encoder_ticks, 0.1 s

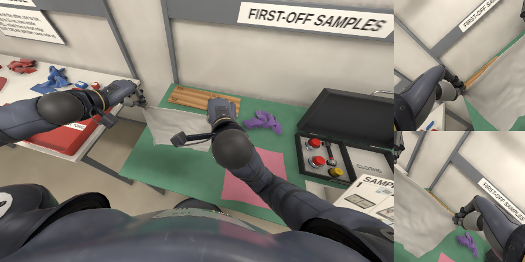R joints 28 1 -55 143 -26 -115 34, 404 -15 1192, 42 4 -91, 90 9 42, 0, tips 16 45 125, 25 47 125, 6 50 127, -10 43 56, -22 42 51. L joints 63 90 -69 143 38 -38 56, 449 241 1192, 39 -16 -91, -84 34 -42, 0, tips 16 -45 124, 24 -49 125, 7 -48 124, -10 -43 56, -22 -42 51. Torso joints 849. Base. Head 6 57. Camera 120 7 1546, 54 5 -84, 10 -100 0
2371,2060,1427,3677,1755,737,2433,0,16,45,125,25,47,125,6,50,127,-10,43,56,-22,42,51,2762,3077,1262,3676,2475,1616,2690,0,16,-45,124,24,-49,125,7,-48,124,-10,-43,56,-22,-42,51,849,0,0,2048,2113,2699

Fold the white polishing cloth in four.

2371,2060,1427,3678,1754,736,2433,0,19,74,111,19,33,119,4,33,116,-10,43,56,-21,42,51,2762,3077,1262,3676,2475,1617,2690,0,18,-71,110,19,-34,119,5,-36,118,-10,-43,56,-22,-42,51,849,0,0,2048,2115,2699
